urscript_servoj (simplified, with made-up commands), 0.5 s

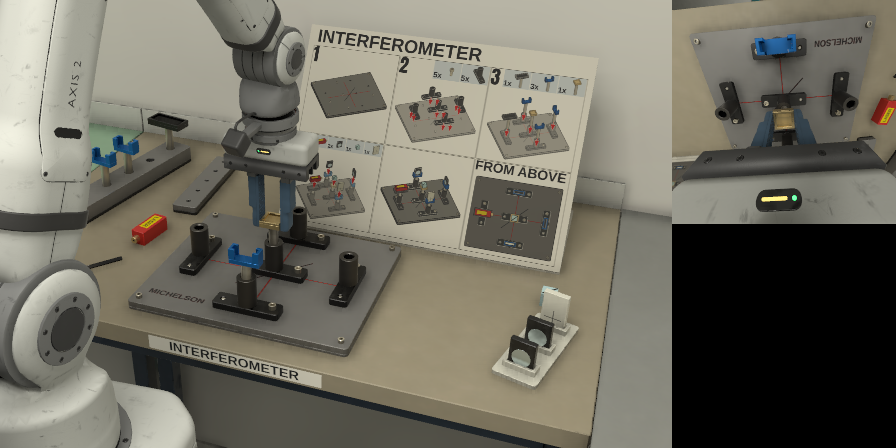R joints 14 16 124 0 39 -11, 463 -103 100, 0 0 -100, 7 100 0, 28. Torso joints 491. Base. Camera -489 -426 670, 84 21 -50, 25 -97 1
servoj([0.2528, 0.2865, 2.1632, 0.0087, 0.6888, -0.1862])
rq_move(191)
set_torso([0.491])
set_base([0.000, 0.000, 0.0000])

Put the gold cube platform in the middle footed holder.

servoj([0.2502, 0.2898, 2.1628, 0.0038, 0.6864, -0.1799])
rq_move(166)
